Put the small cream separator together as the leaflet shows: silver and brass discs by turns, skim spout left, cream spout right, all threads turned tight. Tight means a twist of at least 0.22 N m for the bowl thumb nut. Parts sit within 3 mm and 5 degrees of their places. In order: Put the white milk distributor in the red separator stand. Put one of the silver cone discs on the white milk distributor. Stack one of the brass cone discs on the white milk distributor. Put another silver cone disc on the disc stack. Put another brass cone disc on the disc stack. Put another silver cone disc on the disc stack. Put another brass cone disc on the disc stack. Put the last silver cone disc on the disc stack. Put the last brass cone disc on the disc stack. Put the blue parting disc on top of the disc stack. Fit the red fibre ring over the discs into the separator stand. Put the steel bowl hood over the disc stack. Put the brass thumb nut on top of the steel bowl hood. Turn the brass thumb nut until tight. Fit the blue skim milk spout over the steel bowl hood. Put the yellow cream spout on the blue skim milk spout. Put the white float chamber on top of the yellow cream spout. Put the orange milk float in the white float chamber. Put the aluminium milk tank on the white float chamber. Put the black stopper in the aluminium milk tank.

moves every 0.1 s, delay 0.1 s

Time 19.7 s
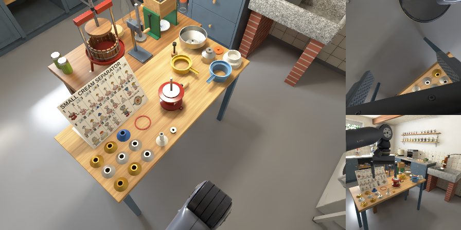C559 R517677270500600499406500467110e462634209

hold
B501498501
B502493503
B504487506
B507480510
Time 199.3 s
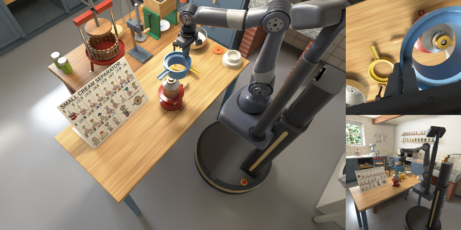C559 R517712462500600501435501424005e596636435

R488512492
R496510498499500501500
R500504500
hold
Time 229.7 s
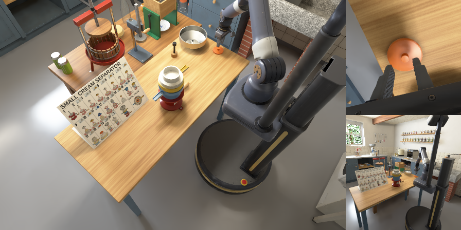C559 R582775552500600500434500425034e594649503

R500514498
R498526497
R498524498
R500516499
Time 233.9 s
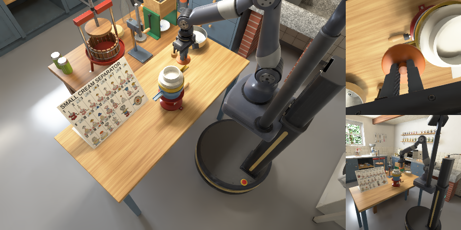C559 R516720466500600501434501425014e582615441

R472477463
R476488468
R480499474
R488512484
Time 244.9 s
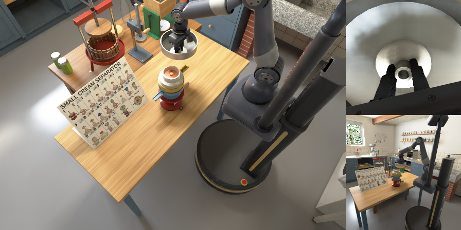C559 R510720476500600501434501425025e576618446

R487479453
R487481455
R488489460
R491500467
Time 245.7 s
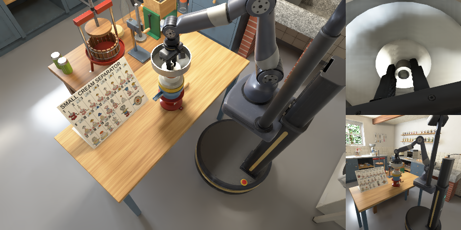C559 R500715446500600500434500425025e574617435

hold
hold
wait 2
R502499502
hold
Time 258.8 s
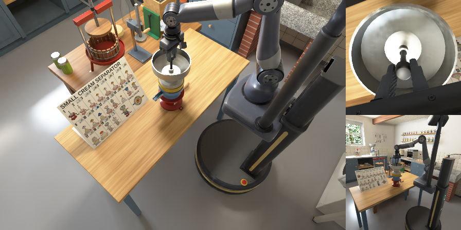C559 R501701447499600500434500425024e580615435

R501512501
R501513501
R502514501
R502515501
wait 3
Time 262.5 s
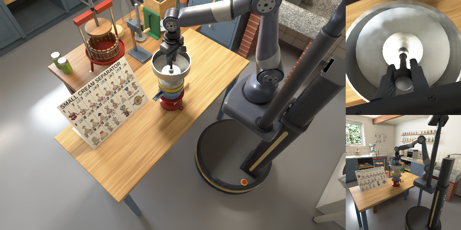C559 R500706447499600501434500425024e578616435

R502506500
R502501500
R502500500
R502500501500500499514
hold
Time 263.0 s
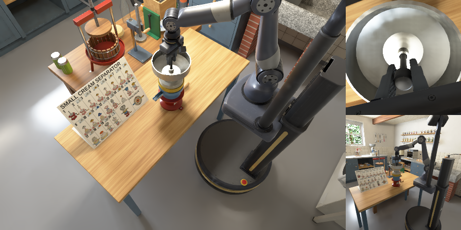C559 R501706447499600500434500425024e578616435

hold
hold
hold
hold
R501500500500500500474
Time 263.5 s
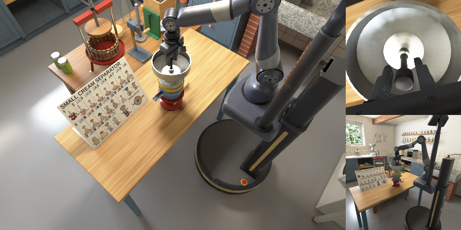C559 R501706447500600500434500425038e578616435

hold
hold
hold
hold
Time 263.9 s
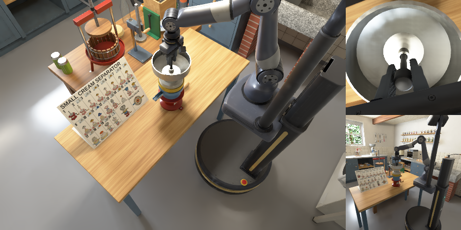C559 R501706447500600501434501425024e578616435

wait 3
R501499500
R502498499
hold
R502499499
hold
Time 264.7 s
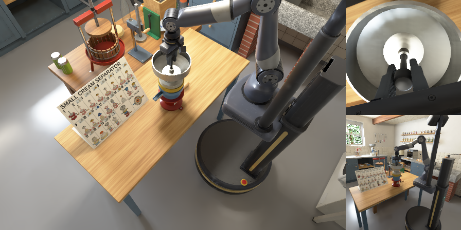C559 R501706446500600501434501425024e578616435

R501499500499500500514
hold
hold
R501500501
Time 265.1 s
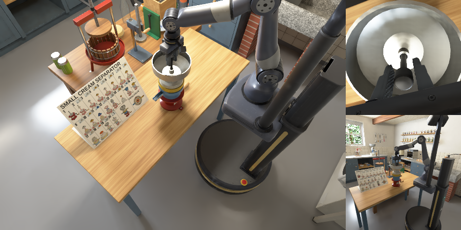C559 R501706446500600500434500425038e578616435

hold
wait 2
R501485500500500500522
R501470500
R502465500
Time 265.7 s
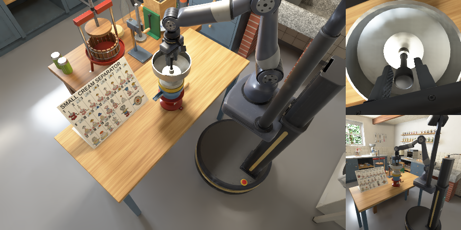C559 R501706446501600500434500425038e579615435

R505470497
R515477487
R527486477
R537491470
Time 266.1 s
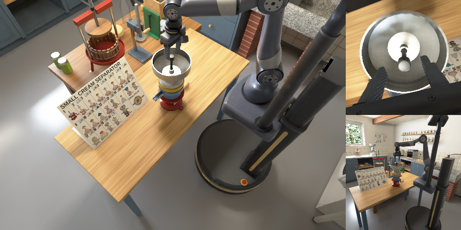C559 R502692445500600500434500425060e585613433

R540495466
R540496465
R540496466
R534497472
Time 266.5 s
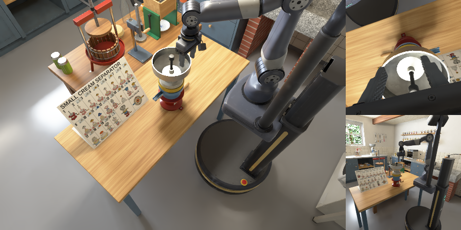C559 R518689431500600500434500425060e602610430

R525498479
R514499489
R505499497
hold
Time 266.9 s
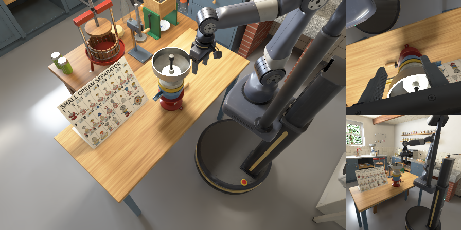C559 R531688420500600500434500425060e612609430

hold
hold
hold
R500500501
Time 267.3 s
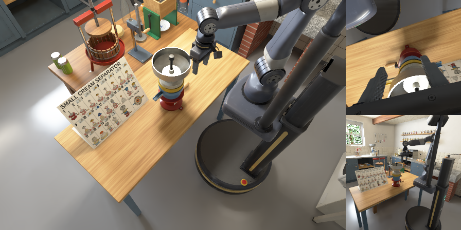C559 R531688420500600500434500425060e612609430

hold
hold
hold
hold
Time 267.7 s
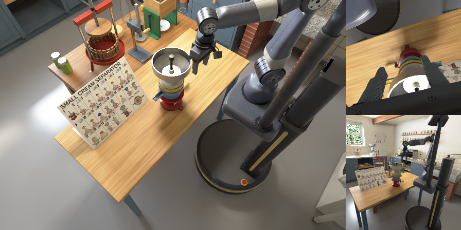C559 R531688420500600500434500425060e612609430

hold
hold
hold
hold
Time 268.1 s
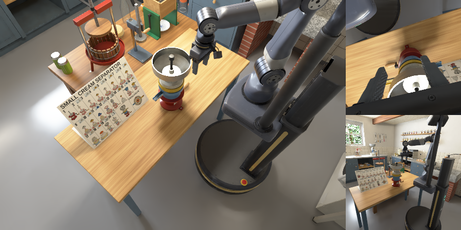C559 R531688420500600500434500425060e612609430

done
